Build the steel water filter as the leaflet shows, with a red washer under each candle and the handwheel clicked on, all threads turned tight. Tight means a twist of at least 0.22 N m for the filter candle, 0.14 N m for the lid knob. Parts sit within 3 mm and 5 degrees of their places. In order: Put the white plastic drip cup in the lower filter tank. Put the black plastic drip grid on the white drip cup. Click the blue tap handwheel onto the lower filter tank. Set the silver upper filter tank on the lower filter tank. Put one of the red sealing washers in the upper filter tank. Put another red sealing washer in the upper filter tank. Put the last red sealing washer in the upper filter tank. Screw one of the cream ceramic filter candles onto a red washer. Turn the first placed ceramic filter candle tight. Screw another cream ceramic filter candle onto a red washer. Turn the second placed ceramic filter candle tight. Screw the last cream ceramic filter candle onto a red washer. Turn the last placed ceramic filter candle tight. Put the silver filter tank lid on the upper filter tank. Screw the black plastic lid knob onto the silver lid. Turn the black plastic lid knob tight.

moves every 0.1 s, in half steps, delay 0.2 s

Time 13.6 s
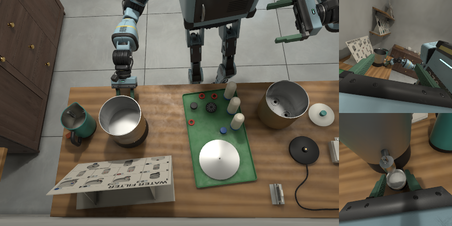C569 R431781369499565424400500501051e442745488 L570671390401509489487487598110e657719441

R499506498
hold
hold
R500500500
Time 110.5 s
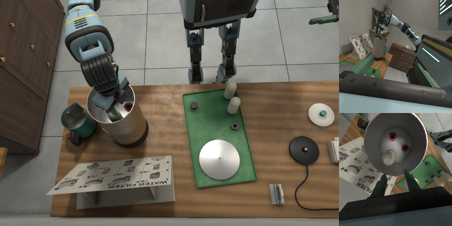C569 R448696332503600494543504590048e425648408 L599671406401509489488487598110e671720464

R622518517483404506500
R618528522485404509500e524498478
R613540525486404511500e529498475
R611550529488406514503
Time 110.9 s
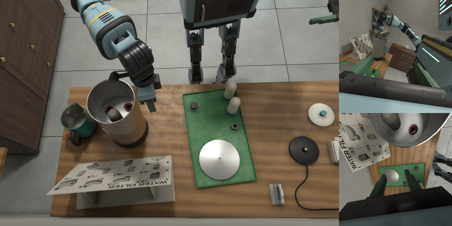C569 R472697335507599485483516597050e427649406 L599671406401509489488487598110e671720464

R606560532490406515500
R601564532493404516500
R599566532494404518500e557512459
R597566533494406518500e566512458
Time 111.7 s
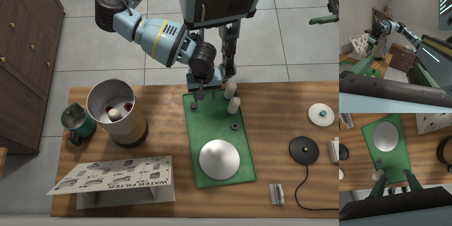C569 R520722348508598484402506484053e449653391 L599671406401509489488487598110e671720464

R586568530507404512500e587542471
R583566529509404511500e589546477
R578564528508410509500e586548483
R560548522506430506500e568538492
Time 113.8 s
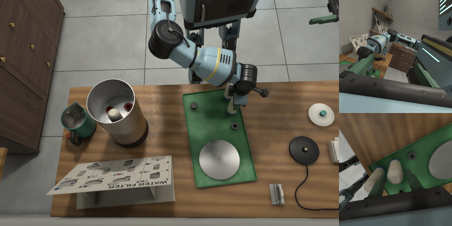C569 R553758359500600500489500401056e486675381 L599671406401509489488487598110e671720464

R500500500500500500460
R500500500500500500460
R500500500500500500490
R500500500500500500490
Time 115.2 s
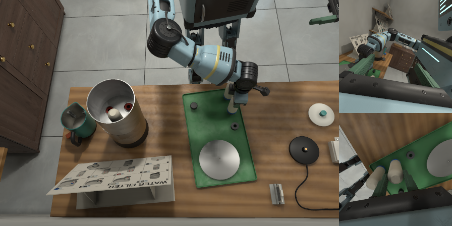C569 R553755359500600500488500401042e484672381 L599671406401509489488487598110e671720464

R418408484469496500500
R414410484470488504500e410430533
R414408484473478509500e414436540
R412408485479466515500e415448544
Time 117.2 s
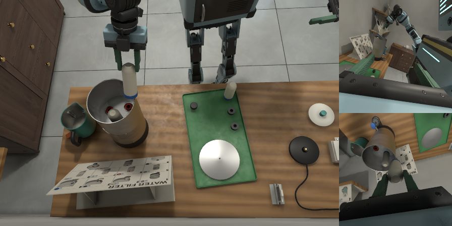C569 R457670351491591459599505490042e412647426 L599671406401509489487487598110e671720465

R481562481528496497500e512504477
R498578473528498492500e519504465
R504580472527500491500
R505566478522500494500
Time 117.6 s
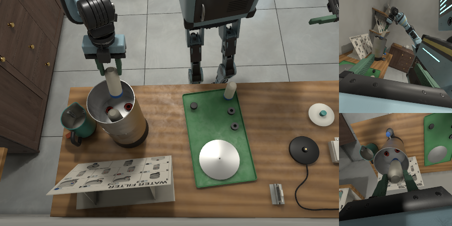C569 R442677351494598482600507505042e412649425 L599671406401509489487487598110e671720464

R504552484516500495500
R502526492510500497500
hold
R500498500
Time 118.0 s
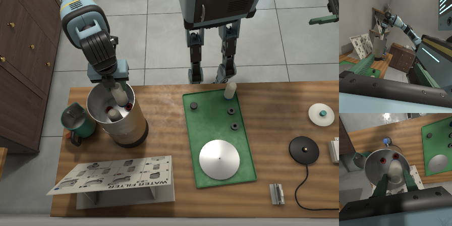C569 R443692346499600499600501506042e416651417 L599671406401509489487487598110e671720464

hold
hold
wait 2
R501522509
R500544516
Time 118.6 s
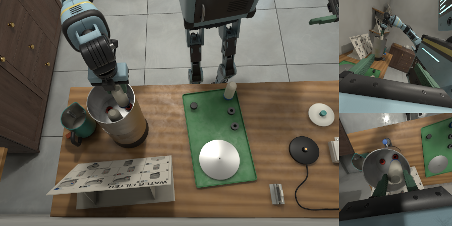C569 R443693346500600500600500506042e417651416 L599671406401509489487487598110e671720464

R499552517
R500546512
R500540507
R500532504
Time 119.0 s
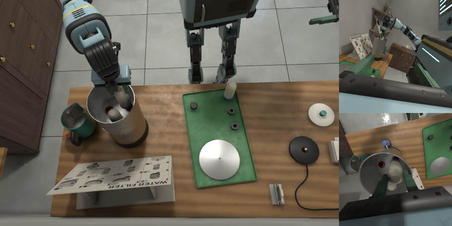C569 R443701348500600500600500506042e414654418 L599671406401509489488487598110e671720464

R501518502
hold
hold
hold
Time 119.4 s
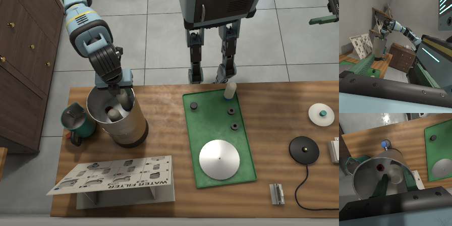C569 R443708349500600500600500506042e413657419 L599671406401509489488487598110e671720464

hold
R500500500
R500504500e501492502
R500508500e499498503
R500508500e500502500
R498510501e498504501
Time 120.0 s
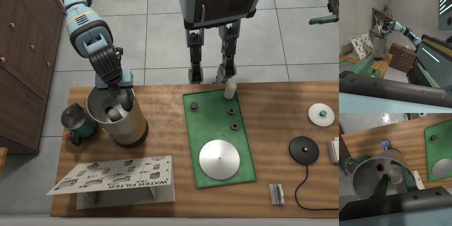C569 R443708349500600500600500506042e413657419 L599671406401509489488487598110e671720464

R500510500e498504501
R500510500e498504501
R500498500 L500500500
R502498499
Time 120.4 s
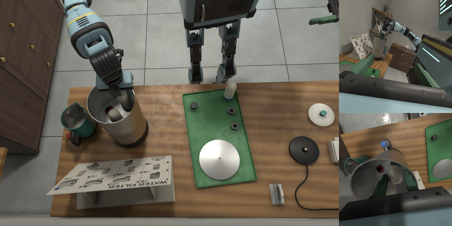C569 R443710349500600500600500506042e413657419 L599671406401509489488487598110e671720464

hold
hold
hold
hold
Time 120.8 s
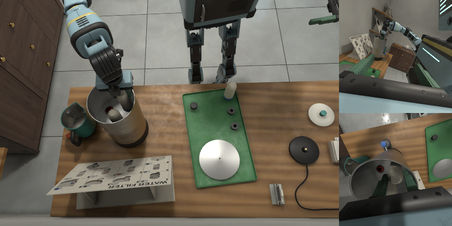C569 R443710349500600500600500506042e413657419 L599671406401509489488487598110e671720464

R502504499500518500500
R502508499500540500500
R502510499500570500500
R502510499500596500500
R502510499500608500500e499498503
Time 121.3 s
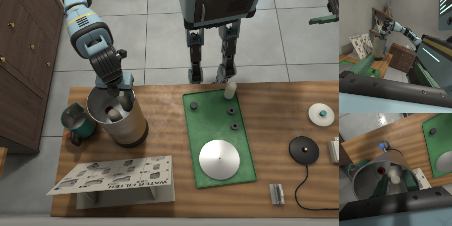C569 R443710349500600500599500485042e413657419 L599671406401509489488487598110e671720464

R502510499500612500500e499496503
R500510500498612501500e499496503
R500510500498612501500
R500510500499612498500
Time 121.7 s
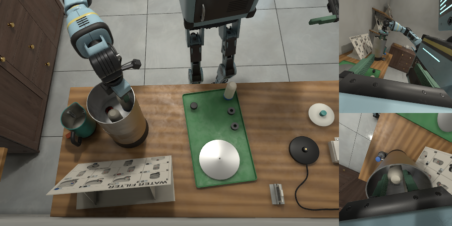C569 R443710349500600500567500426042e413657419 L599671406401509489488487598110e671720465

R501510502499612498500
R501510502499612498500
R501510502500612500500
R501510502500612500500
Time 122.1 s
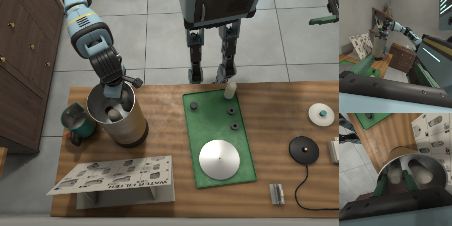C569 R443711349500600500491500400042e413657419 L599671406401509489488487598110e671720465

R499510503498612501500
R499510503498612501500
R500510504500612500500
R502510503500612500500e500498500
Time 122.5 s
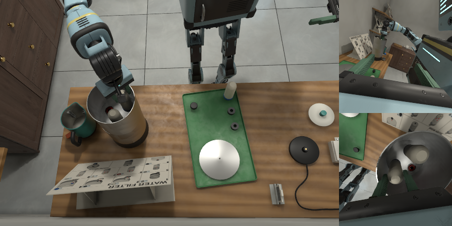C569 R443711349500600499415500447042e413657419 L599671406401509489488487598110e671720465

R502510503500610500500
R502510503502610499500
R502510503502612499500
R502510503502612499500
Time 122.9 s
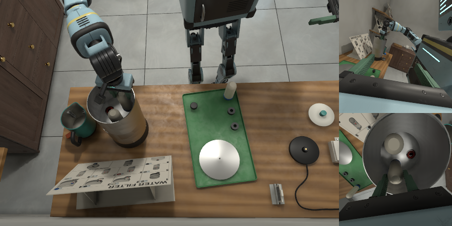C569 R443711349500600499403500526042e413657419 L599671406401509489488487598110e671721465

R502510503499612498500
R504510502499612498500
R504508502499606498500
R504508502501584497500
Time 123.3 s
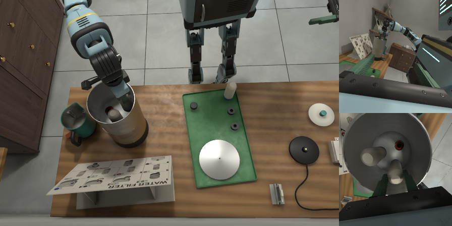C569 R443711349499600499454500589042e413657419 L599671406401509489488487598110e671720464

R504508502499556498500
R504504502499528498500
R504500502502510499510
R504498500502502499506
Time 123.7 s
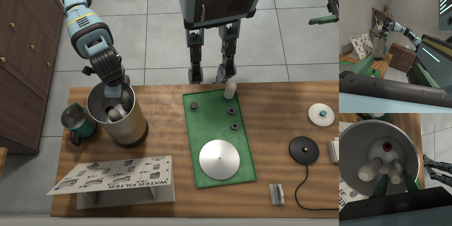C569 R443711349499600500506500600042e413657419 L599671406401509489488487598110e671720464

R502496499499496498500
R500486500499472498500
R498476501500446500500e503488501
R500482500500420500500e503490498
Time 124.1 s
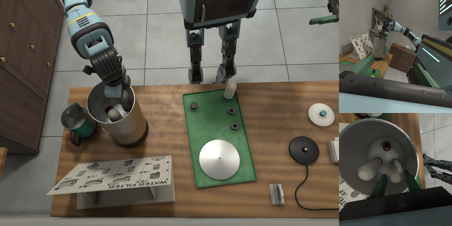C569 R443710349500600500504500600048e413657419 L599671406401509489488487598110e671720464

R500494500500402500500e500498500
R500502500500394500500
R500500500500392500500
R500500500501392502500 L500500500
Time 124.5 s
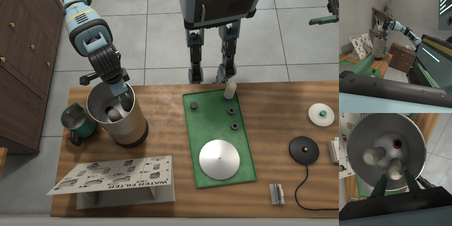C569 R443707349500600500444500583048e413656419 L599671406401509489488487598110e671721464

R500500500501392502500
R500502500502392499500e499498503
R500502500502394499500
R500500500500394500500
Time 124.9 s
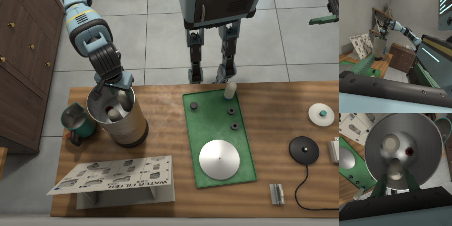C569 R443707349500600500402500517048e413658419 L599671406401509489487487598110e671720464

R500502500500392500500
R500500500502392499500
R500500500502392499500e502496499
R500500500500392500500
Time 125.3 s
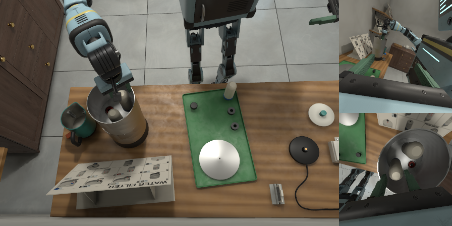C569 R443707349500600500419500441048e413658419 L599671406401509489488487598110e671720464

R500502500500394500500
R500510500501394502500
R500514500500398500500
R500514500502430499500
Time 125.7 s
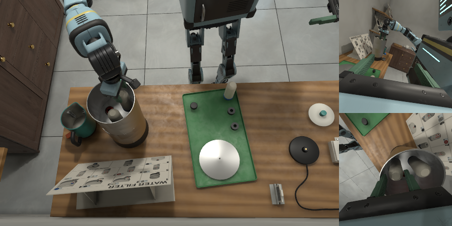C569 R443707349500600500476500403048e413658419 L599671406401509489488487598110e671720465

R500510500500468500460
R500504500500490500460
R500502500500498500460
hold
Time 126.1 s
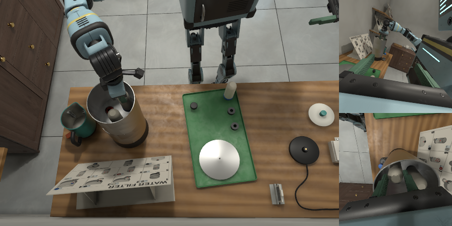C569 R443710349500600500528500404041e413660419 L599671406401509489488487598110e671720465

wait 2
R500506500500518500500
R500512500500542500500e500498500
R500512500500574500500e499496503
R500512500500600500500e499496503
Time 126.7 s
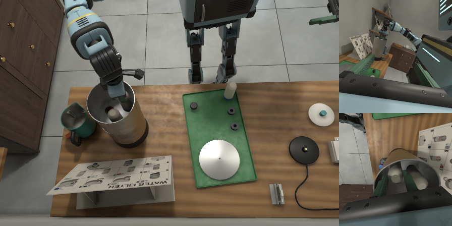C569 R443710349500600500520500402040e413660419 L599671406401509489488487598110e671720465

R498512501500614500500
R499512503500616500500
R499512503498618501500
R499512503498618501500e498498504
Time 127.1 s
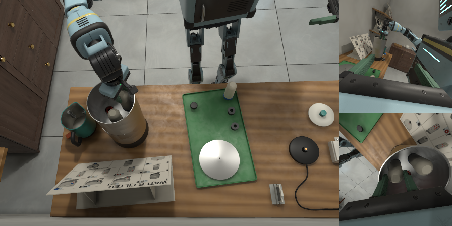C569 R443710349500600500459500409040e413659419 L599671406401509489487487598110e671720465

R499512503500618500500e499496503
R500512504501616502500e500498500
R502512503501616502500
R502512503501618502500
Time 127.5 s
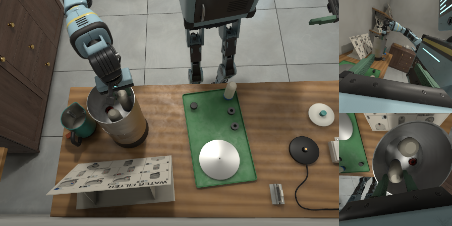C569 R443710348501600499402500483040e413658419 L599671406401509489488487598110e671720465

R502512503500618500500
R502512503502618499500e502496499
R502512503502616499500e501494502
R505512504502616499500e502496499
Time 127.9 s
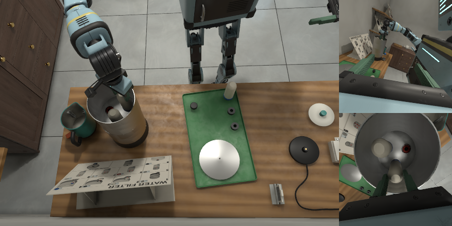C569 R443710349499600499423500563040e413658419 L599671406401509489488487598110e671721464

R504512502501618497500
R504512502499618498500
R505512501499616498500
R504512500499612498500e499496503
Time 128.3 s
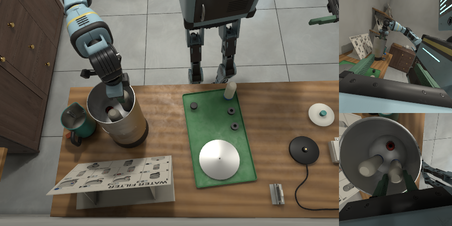C569 R443710349499600500498500600040e413657419 L599671406401509489488487598110e671721465

R504512500499588498500
R504512500500558500500
R504508500500528500500
R503502498500510500510
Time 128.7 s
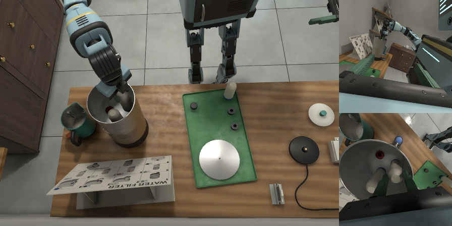C569 R443710349500600500564500577040e413656419 L599671406401509489488487598110e671721464

R503502498500502500507
hold
hold
R498498501500496500500
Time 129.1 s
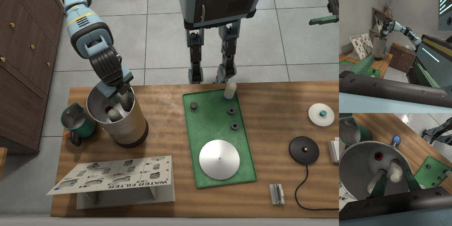C569 R443710349500600501569500572047e413656419 L599671406401509489487487598110e671721464

R498488501500472500500
R500480500500444500500
R502484499500418500500
R500496500500400500500e500500500
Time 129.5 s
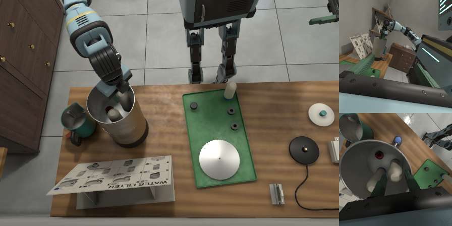C569 R443708349500600500558500581047e413656419 L599671406401509489487487598110e671720464

R500502500500392500500
R500500500500390500500
R500502500503390501500
R500502500502390499500e502498496
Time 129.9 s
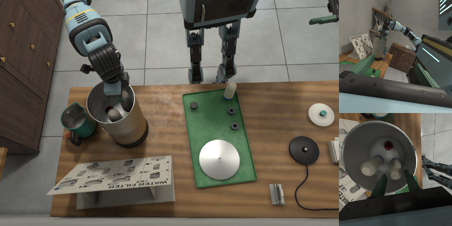C569 R443707349500600500489500599047e413656419 L599671406401509489488487598110e671720464

R500502500500392500500
R500498500500392500500
R500500500500390500500
R499502498500390500500
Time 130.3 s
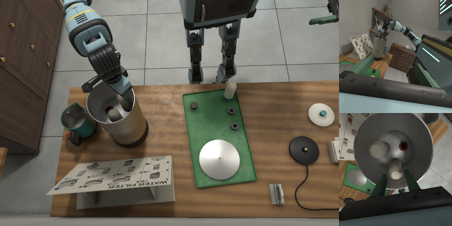C569 R443707349500600500420500560047e413657419 L599671406401509489488487598110e671720464

R500502500500390500500e500498500
R500500500502390499500
R502498499502390499500
R500500500500390500500
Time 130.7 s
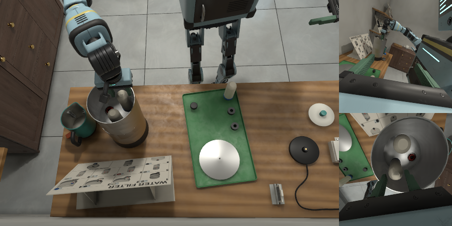C569 R443707349500600500402500482047e413658419 L599671406401509489488487598110e671721464

R500502500500390500500
R500502500500390500500e500500500
R500508500500392500500
R500514500500398500500
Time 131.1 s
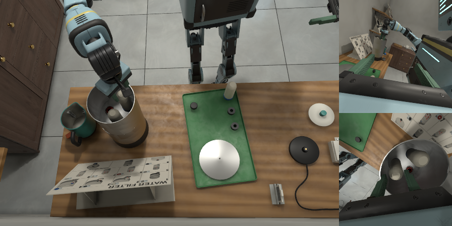C569 R443707349500600500446500416047e413659419 L599671406401509489488487598110e671720464

R500516500501430502500
R500510500500466500460
R500504500500488500460
R500502500500498500460
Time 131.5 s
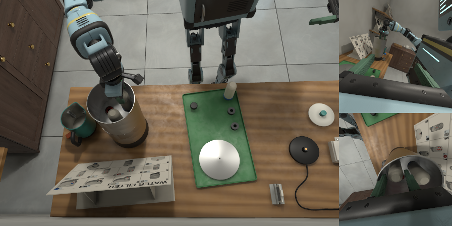C569 R443709349500600500502500400047e413660419 L599671406401509489487487598110e671720464

hold
hold
hold
R500508500500518500500
R500512500500542500500e502494499
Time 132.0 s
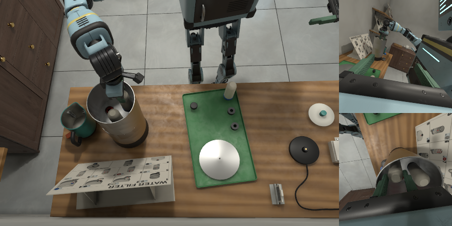C569 R443709349500600500507500400040e412660419 L599671406401509489488487598110e671720464

R498514501500574500500
R498514501500600500500
R498514501500612500500
R499514503500616500500
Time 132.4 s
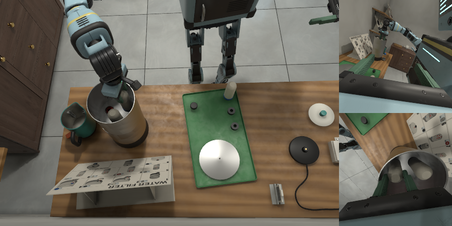C569 R443710349500600500468500405040e413659419 L599671406401509489488487598110e671720465

R499514503500618500500e498498504
R500514504500618500500e497496507
R500514504500616500500e498500504
R500514504500616500500e498500504
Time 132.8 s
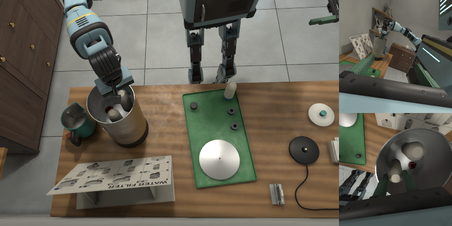C569 R443710348500600500408500462040e413659419 L599671406401509489488487598110e671721464

R502514503502616499500
R503514505502616499500
R503514505502616499500
R502514503502618499500e502496499
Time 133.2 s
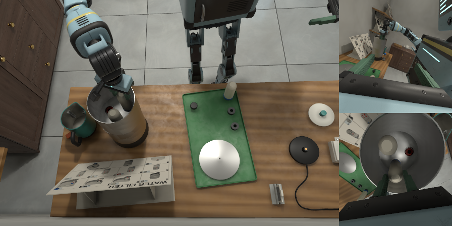C569 R443710348500600499410500544040e413658419 L599671406401509489488487598110e671721464

R504514502501618497500
R504514502501616497500
R505514501499616498500
R505514501499610498500
